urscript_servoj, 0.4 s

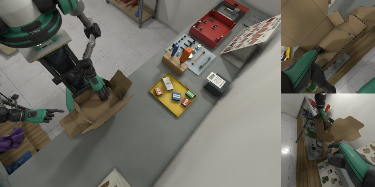R joints -20 23 16 117 74 -71 -63, 350 -238 851, 16 23 -96, 55 79 28, 0, tips 33 78 94, 29 110 122, 5 41 64, -9 38 59, -22 38 54. L joints 2 19 -35 119 0 -79 31, 378 64 827, -9 1 -100, -98 16 9, 96, tips 15 36 106, 21 -130 106, 4 -130 108, -13 -131 104, -30 -124 84. Torso joints 324. Base. Camera 813 1 1673, -24 30 -92, 68 73 6
servoj([-0.3504, 0.3965, 0.2835, 2.0395, 1.2829, -1.2312, -1.1081]) # right
rq_move(255) # right
set_thumb([0.033, 0.078, 0.094]) # right
set_index([0.029, 0.110, 0.122]) # right
set_middle([0.005, 0.041, 0.064]) # right
set_ring([-0.009, 0.038, 0.059]) # right
set_little([-0.022, 0.038, 0.054]) # right
servoj([0.0416, 0.3247, -0.6023, 2.0702, -0.0075, -1.3831, 0.5405]) # left
rq_move(0) # left
set_thumb([0.015, 0.036, 0.106]) # left
set_index([0.021, -0.130, 0.106]) # left
set_middle([0.004, -0.130, 0.108]) # left
set_ring([-0.013, -0.131, 0.104]) # left
set_little([-0.030, -0.124, 0.084]) # left
set_torso([0.324])
set_base([0.000, 0.000, 0.0000])

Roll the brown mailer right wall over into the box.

servoj([-0.6156, 0.3018, 0.4546, 2.1530, 1.3133, -1.1803, -1.1846]) # right
set_thumb([0.033, 0.078, 0.095]) # right
set_index([0.029, 0.110, 0.121]) # right
servoj([0.0536, 0.3149, -0.5986, 2.0432, 0.0207, -1.4126, 0.5306]) # left
set_thumb([0.015, 0.037, 0.107]) # left
set_index([0.021, -0.130, 0.107]) # left
set_middle([0.005, -0.118, 0.115]) # left
set_ring([-0.012, -0.131, 0.105]) # left
set_little([-0.030, -0.125, 0.083]) # left
set_base([0.000, 0.000, -0.0004])
